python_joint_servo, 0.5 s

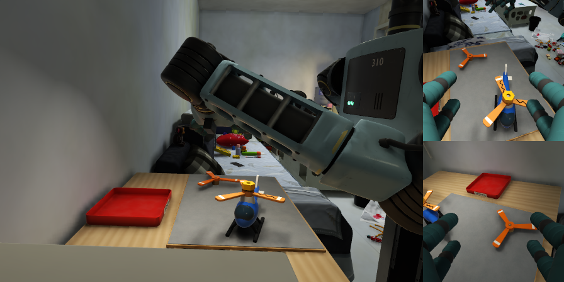R joints -39 6 73 138 104 -85 44, 281 -393 1003, 81 42 -42, 41 -90 -13, 80, tips 19 -47 131, 19 49 131, -19 49 131, -19 -49 131. L joints 48 32 -33 88 -67 92 -154, 457 57 1049, -30 -85 -43, -94 34 0, 80, tips 19 47 131, 19 -49 131, -19 -49 131, -19 49 131. Torso joints 686. Base. Camera 516 612 1114, -5 -98 -18, -100 5 3
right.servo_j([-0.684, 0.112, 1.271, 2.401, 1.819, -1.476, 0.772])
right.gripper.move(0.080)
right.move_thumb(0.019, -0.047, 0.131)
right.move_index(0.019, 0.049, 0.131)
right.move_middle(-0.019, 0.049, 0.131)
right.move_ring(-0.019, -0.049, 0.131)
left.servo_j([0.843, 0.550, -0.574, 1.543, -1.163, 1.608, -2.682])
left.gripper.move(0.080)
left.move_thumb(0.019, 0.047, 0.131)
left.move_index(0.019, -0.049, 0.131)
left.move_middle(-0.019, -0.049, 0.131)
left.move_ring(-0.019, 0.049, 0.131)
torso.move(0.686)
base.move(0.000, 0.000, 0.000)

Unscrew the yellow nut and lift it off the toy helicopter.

right.servo_j([-0.627, 0.581, 0.773, 2.390, 1.569, -1.513, 1.003])
right.gripper.move(0.060)
right.move_thumb(0.019, -0.038, 0.131)
right.move_index(0.019, 0.037, 0.131)
right.move_middle(-0.019, 0.037, 0.131)
right.move_ring(-0.019, -0.037, 0.131)
left.servo_j([0.974, 0.496, -0.898, 1.804, -1.588, 1.670, -2.653])
left.gripper.move(0.053)
left.move_thumb(0.019, 0.033, 0.131)
left.move_index(0.019, -0.036, 0.132)
left.move_middle(-0.019, -0.036, 0.132)
left.move_ring(-0.019, 0.036, 0.132)
